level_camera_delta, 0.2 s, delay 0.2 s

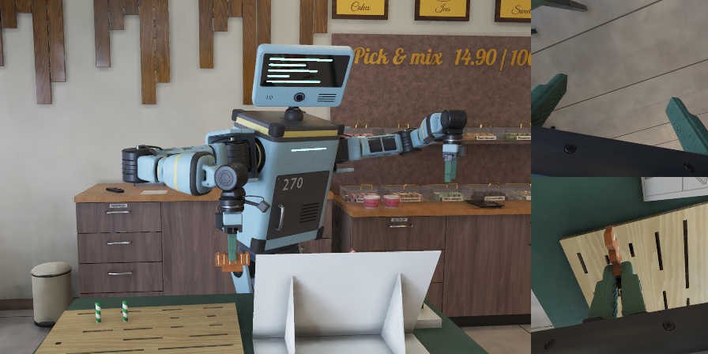R -87 362 1273, 0 100 0, 11 0 -99, 6. L 668 216 1782, -1 100 0, 48 0 88, 110. Base. Camera 1367, 0 12 99, 100 0 0

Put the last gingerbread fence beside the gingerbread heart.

R585505553500501500501 L500500500 B500500500
